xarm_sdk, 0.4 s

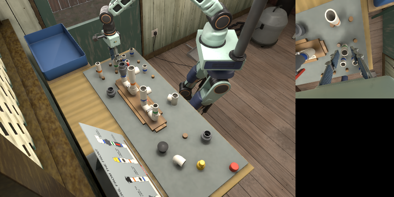R 592 67 97, 0 0 -100, 58 -81 0, 46. Base. Camera 362 1001 926, 3 -61 -79, -100 -3 -1
arm.set_servo_cartesian([591.7, 67.3, 96.8, -179.9, 0.2, 35.5])
arm.set_gripper_position(283)
base.move(0.0, 0.0, 0.0)

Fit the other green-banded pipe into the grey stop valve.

arm.set_servo_cartesian([591.2, 67.4, 96.7, -179.8, -0.3, 36.0])
arm.set_gripper_position(37)
base.move(-0.1, 0.1, 0.0)
